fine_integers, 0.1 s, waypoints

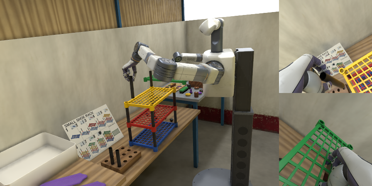R 480 -450 353, 0 0 -100, 96 -28 0, 33, tips 15 13 124, 16 76 125, 6 45 62, -10 43 56, -22 42 51. L 577 200 517, 0 0 -100, -99 17 0, 14, tips 14 -30 124, 23 -59 125, 6 -59 125, -10 -43 56, -22 -42 51. Base. Camera 50 1474 848, 33 -89 -30, -94 -32 -10
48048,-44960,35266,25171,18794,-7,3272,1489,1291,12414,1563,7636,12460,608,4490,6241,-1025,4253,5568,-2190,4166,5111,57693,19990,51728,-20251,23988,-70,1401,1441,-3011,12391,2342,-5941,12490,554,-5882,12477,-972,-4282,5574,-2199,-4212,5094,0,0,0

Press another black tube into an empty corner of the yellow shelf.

48010,-44922,35297,25094,18908,-5,1782,1707,3093,12212,1709,6046,12201,609,4498,6243,-965,4134,5658,-2138,4123,5206,54178,14200,51604,-20016,24247,-87,0,1565,-4380,11989,2203,-5145,12202,547,-5285,12198,-980,-4246,5580,-2133,-4121,5159,-5,-27,-2
